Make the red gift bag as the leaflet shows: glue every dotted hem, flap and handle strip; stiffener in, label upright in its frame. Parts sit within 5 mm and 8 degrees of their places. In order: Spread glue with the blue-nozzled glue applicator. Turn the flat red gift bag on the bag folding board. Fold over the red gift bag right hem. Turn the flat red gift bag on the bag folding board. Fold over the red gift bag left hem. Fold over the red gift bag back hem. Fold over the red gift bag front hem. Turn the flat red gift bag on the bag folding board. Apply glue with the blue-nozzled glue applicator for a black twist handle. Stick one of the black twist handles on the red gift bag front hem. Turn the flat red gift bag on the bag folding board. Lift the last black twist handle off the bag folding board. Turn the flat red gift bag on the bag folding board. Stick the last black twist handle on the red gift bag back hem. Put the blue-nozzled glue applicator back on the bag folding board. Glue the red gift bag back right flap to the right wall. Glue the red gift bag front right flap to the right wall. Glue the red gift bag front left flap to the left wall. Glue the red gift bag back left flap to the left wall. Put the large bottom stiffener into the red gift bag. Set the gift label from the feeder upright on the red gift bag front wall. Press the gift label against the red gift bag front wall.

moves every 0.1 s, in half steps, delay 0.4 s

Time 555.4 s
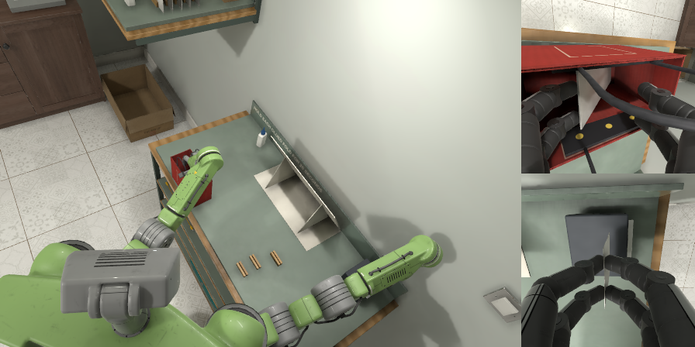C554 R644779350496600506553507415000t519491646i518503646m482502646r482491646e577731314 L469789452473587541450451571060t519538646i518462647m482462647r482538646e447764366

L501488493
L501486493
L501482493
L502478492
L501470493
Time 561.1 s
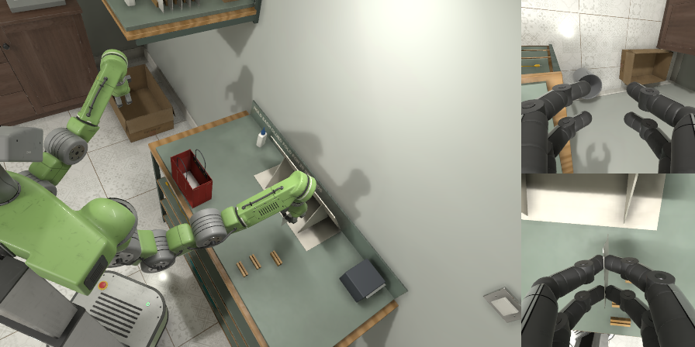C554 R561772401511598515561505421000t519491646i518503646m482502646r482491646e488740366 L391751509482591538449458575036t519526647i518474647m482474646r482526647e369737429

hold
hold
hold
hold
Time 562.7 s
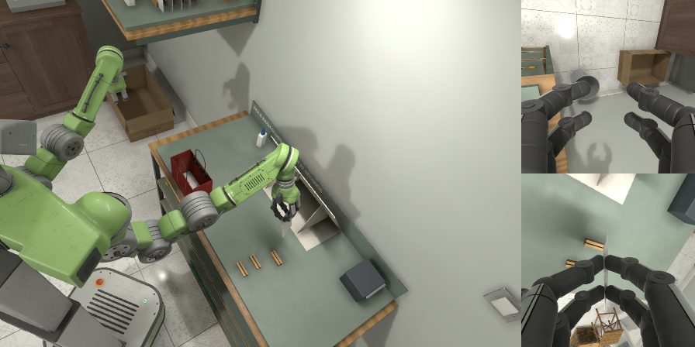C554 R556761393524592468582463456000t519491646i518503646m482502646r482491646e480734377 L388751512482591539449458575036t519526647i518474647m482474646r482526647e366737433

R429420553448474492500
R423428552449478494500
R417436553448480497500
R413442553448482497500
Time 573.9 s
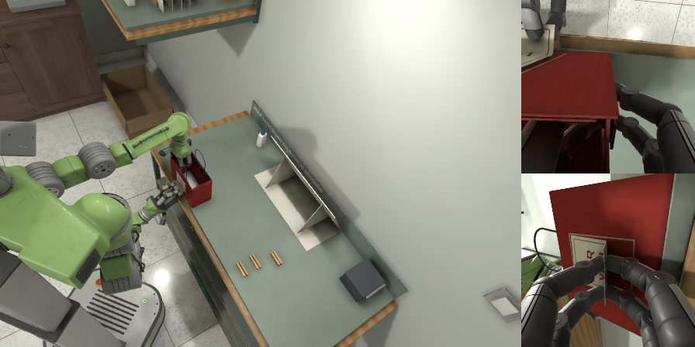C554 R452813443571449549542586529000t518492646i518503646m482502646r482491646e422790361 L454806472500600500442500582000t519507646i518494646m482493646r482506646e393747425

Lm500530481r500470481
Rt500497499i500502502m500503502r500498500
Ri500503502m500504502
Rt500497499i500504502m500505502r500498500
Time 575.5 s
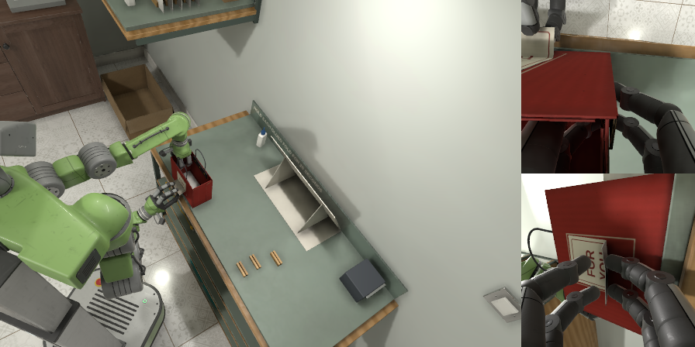C554 R452813443573453550538588527014t519475646i518504648m482507649r482482646e423789359 L454806472500600500442500582000t519506646i518494646m482493646r482506646e393747425

Ri500504501r500496500
R499498498499500503500i500505502r500496500
R500500500494498510500r500496500
R500500500486498517500i500501501r500496500
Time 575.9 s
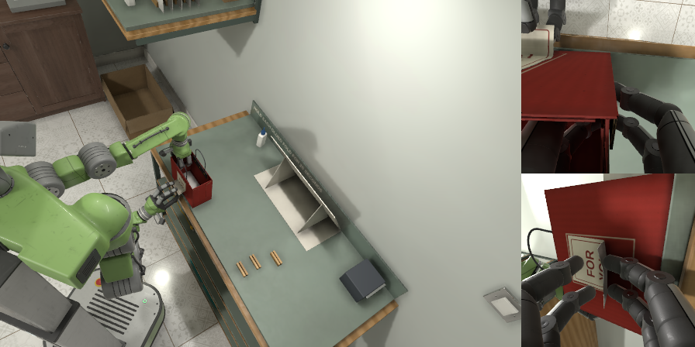C554 R452813443573453550539588527020t519468646i518503647m482507649r482477646e423789359 L454806472500600500442500582000t519506646i518494646m482493646r482506646e393747425

R500498500483500523500i500499500r500496500
R500498500481502527500i500496499r500496500
R501500502480500530500i500496499r500496500
R501500502481500527500i500495498r500496500
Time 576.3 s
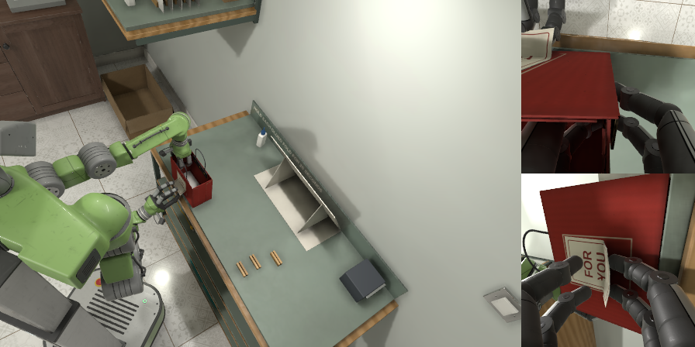C554 R453813443575459552534591524025t519467646i518508648m482507649r482473646e423788357 L454806472500600500442500582000t519506646i518494646m482493646r482506646e393747425

R501498502482500526500
R502498503483500523500i500498499
R502498503487500521500i500501500
R501498502489500517500i500503501e506488485
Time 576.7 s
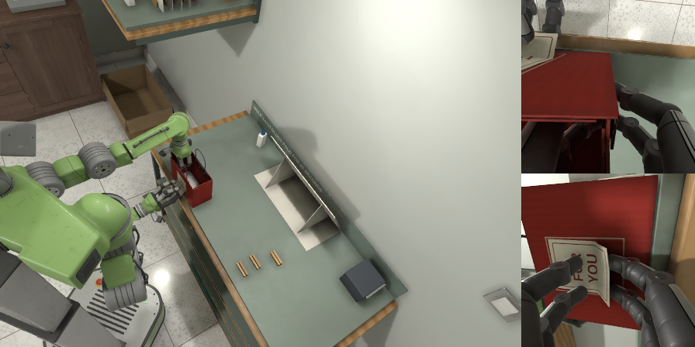C554 R453814444581482556514598510021t519467646i518504648m482507649r482468646e425782351 L454806472500600500442500582000t519506646i518493646m482493646r482506646e393747425

R500498500491500512500i500505502
R500500500495500507500i500505502e502500492
hold
hold
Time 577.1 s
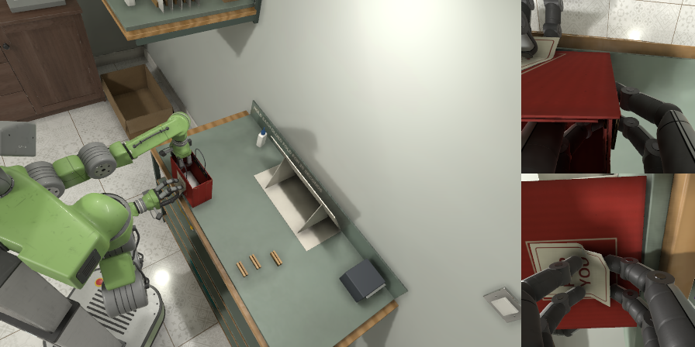C554 R454815444582503557497600499020t519467646i518503647m482507649r482466646e427776347 L454806472500600500442500582000t519506646i518494646m482493646r482506646e393747425

hold
Rt499499501i500503500m500503500
hold
hold
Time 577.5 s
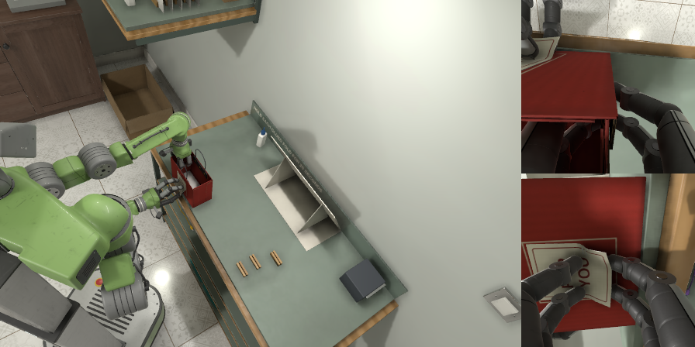C554 R454815444582508557493600496023t519467646i518506648m482507649r482466646e427775344 L454806472500600500442500582000t518506646i518493646m482493646r482506646e393748425

Rt500499500i500503500m500503500
hold
Ri500503500m500503500r500500501
hold
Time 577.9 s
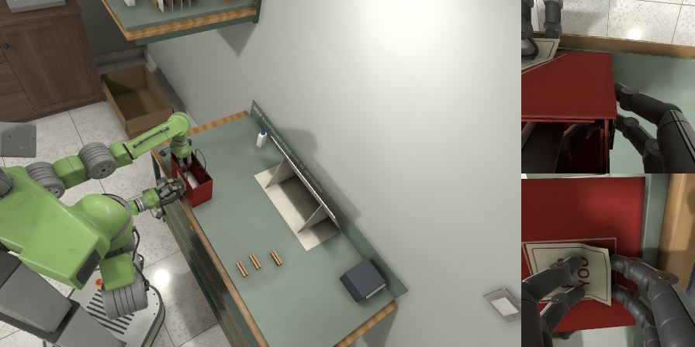C554 R454815444582508557493600496026t518466647i518508648m482509648r482466646e427775344 L454806472500600500442500581000t519506646i518493646m482493646r482506646e393748425

Ri500503500m500503500
hold
Ri500503500m500503500
Ri500503500
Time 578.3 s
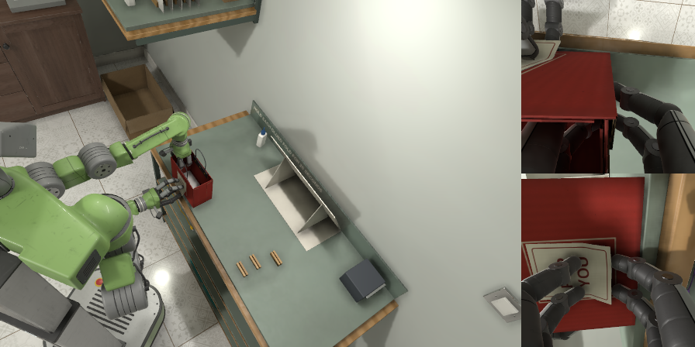C554 R454815444582508557493600496030t518465647i518511648m482512648r482465646e427775344 L454806472500600500442500581000t519506646i518493646m482493646r482506646e393748425

Ri500503500m500503500
R500498500i500503500
R499496498i500504500m500503499
R498496497i500504500r500499500
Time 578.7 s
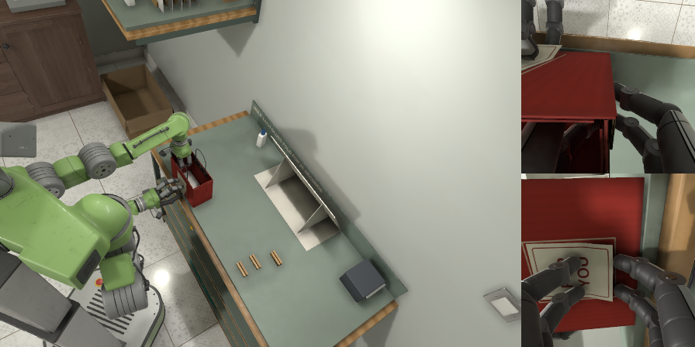C554 R454815444582508557493600496033t518465647i518514648m482514648r482465647e427775344 L454806472500600500442500581000t519506646i518493646m482493646r482506646e393748425

R494496494i500504500m500503499r500499500
R491496491i500504500
R488490491501500497500m500502499
R489480492505500493500i500502499m500502499
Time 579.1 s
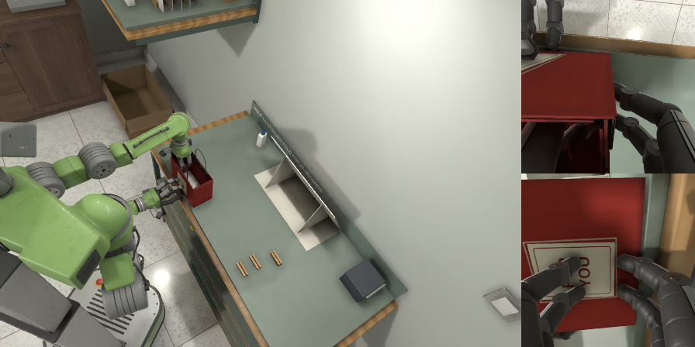C554 R454815444582508557493600496037t518465647i518518648m482517648r482466647e427775344 L454806472500600500442500581000t519506646i518493646m482493646r482506646e393748425

R495472496508500489500i500502499m500503499
R503470501508500486500i500502499m500504500
R507476505508500486500m500504500
R509486509508500489500
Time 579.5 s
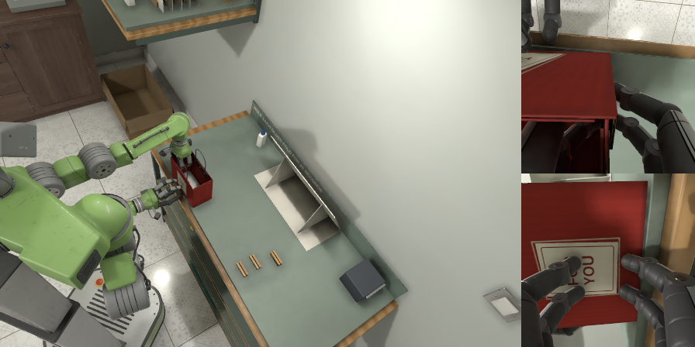C554 R452813443582507557494600496041t518465647i518522648m482520647r482465647e428775343 L454806472500600500442500581000t519506646i518493646m482493646r482506646e393748425

R509494509505500493500i500501500
R511498508503500496500
R507498505
R505498504m500500501 Lt500479487m500529482
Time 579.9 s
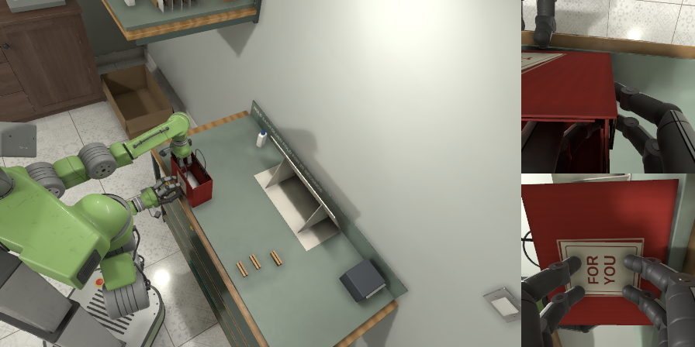C554 R453808443582496557503600502042t518465647i518524647m482524646r482465647e428776343 L454806472500600500442500582000t519506646i518493646m482493646r482506646e393748425

Rm500499501
Rm500498501
R501496502497502504500
R501494502492502511500m500499501e501492493
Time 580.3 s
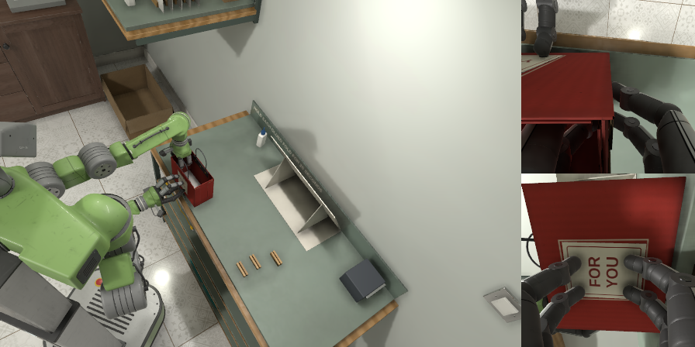C554 R455807445582494557505600504043t518465647i518524647m482524646r482465647e427776344 L454806472500600500442500581000t519506645i518493646m482494645r482507646e393748425

R500494500490500515500m500501501
R497494499492500514500m500502501e505496488 Le500500500
R497496499494500510500 Lm500527483
hold
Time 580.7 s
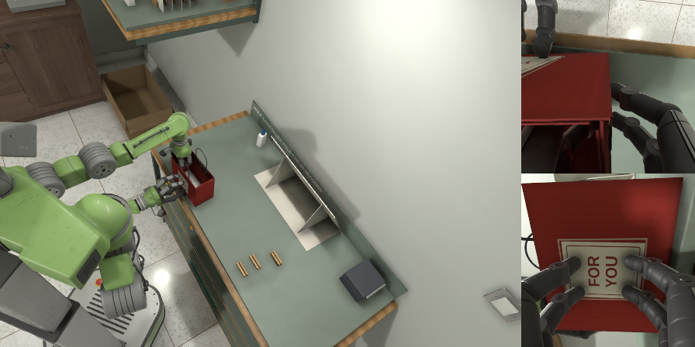C554 R456807445582497557503600501043t518465647i518524647m482523646r482465647e427776344 L454806472500600500441500581000t519506645i518493646m482494645r482507646e393748425

R495500498502500499500
R487500493503500494500
R478500485505502493500
R467500477505502493500
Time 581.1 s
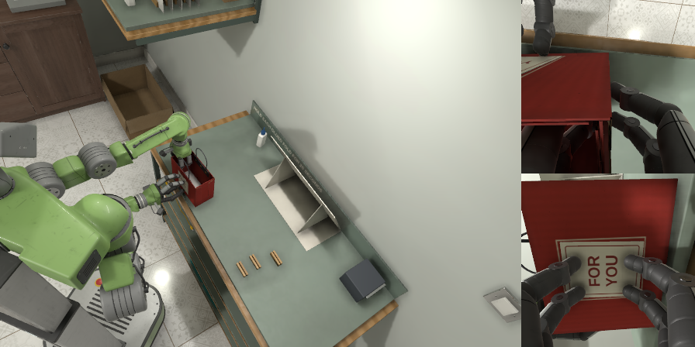C554 R455807445582507557495600496043t518465647i518524647m482524647r482466646e428775341 L454806472500600500441500581000t519506645i518493646m482494645r482507646e393747425

R457498469
R451498465
R451496465
R456496470
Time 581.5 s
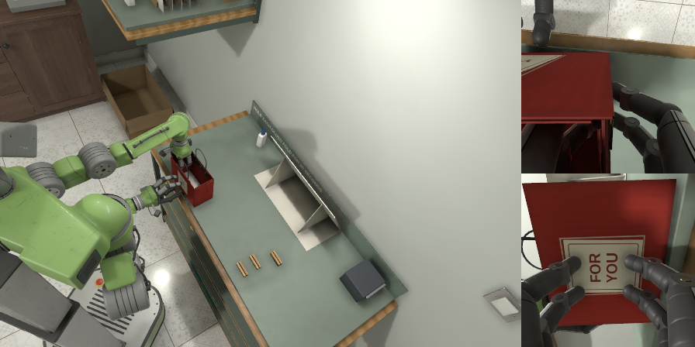C554 R452807443582502557499600499043t518465647i518524647m482524647r482465647e429776342 L454806472500600500442500581000t519506645i518493646m482494645r482507646e393747425

R471498482
hold
hold
hold
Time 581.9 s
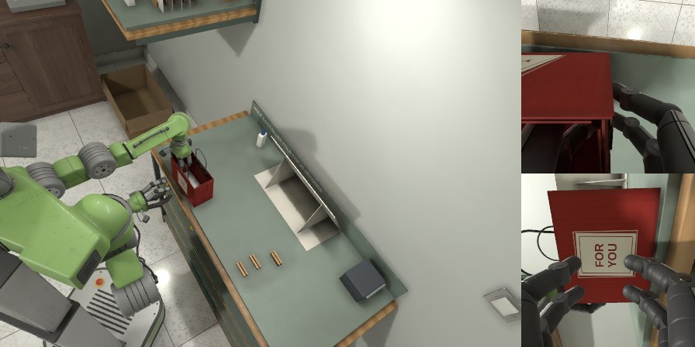C554 R442806436582500557500600500043t518465647i518524647m482524647r482465647e430777341 L454806472500600500442500581000t519506645i518493646m482494645r482507646e393747425

hold
hold
R500500500
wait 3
L497498499500500500500
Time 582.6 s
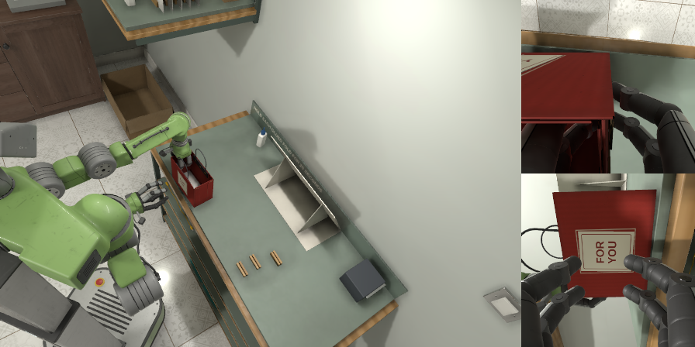C554 R440806434582500557500600500043t518465647i518524647m482524647r482465647e430777341 L454806472500600500442500582000t519506645i518493646m482494645r482507646e393747425

hold
Lt500479488i500533478r500469480
hold
R493498495t500499500i500511500m500511500r500499500 Lt500487493i500521488m500518491r500480489
R485494490t500497500i500514500m500514500r500497500 Lt500498499i500504499m500503499r500496499
R477490483 Lt500501500i500499500m500499500r500501500
R469488476 Lt500501500i500499500m500499500r500501500
R464486472 Lt500501499i500499499m500499499r500501499
